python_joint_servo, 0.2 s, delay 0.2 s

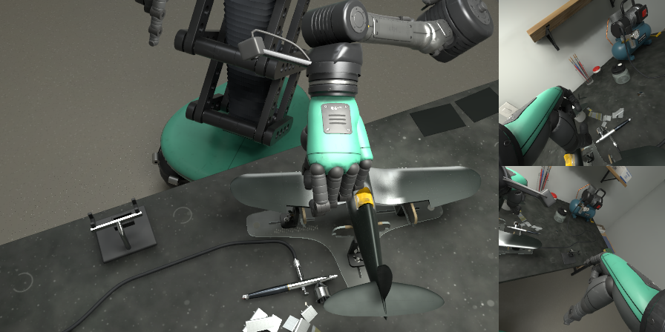R joints 121 18 -84 112 -104 96 -88, 427 59 280, 0 0 -100, 100 0 0, 72, tips 15 -12 123, 16 105 124, 6 44 74, -10 40 66, -22 39 60. L joints 45 53 -20 114 25 -85 54, 595 339 192, 29 5 -95, -85 -44 -28, 13, tips 17 -26 106, 17 -65 107, 6 -43 74, -10 -40 66, -21 -39 59. Torso joints 202. Camera 924 389 748, -52 -22 -83, -39 92 0
right.servo_j([2.118, 0.315, -1.471, 1.952, -1.809, 1.679, -1.530])
right.gripper.move(0.072)
right.move_thumb(0.015, -0.012, 0.123)
right.move_index(0.016, 0.105, 0.124)
right.move_middle(0.006, 0.044, 0.074)
right.move_ring(-0.010, 0.040, 0.066)
right.move_little(-0.022, 0.039, 0.060)
left.servo_j([0.780, 0.921, -0.354, 1.987, 0.428, -1.477, 0.951])
left.gripper.move(0.013)
left.move_thumb(0.017, -0.026, 0.106)
left.move_index(0.017, -0.065, 0.107)
left.move_middle(0.006, -0.043, 0.074)
left.move_ring(-0.010, -0.040, 0.066)
left.move_little(-0.021, -0.039, 0.059)
torso.move(0.202)

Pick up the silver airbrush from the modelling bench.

right.move_index(0.016, 0.106, 0.124)
right.move_middle(0.006, 0.043, 0.075)
right.move_little(-0.021, 0.039, 0.059)
left.servo_j([0.969, 0.667, -0.533, 1.571, 0.318, -1.537, 0.936])
left.move_thumb(0.018, -0.027, 0.106)
left.move_index(0.017, -0.066, 0.107)
left.move_middle(0.006, -0.043, 0.075)
left.move_little(-0.021, -0.039, 0.060)
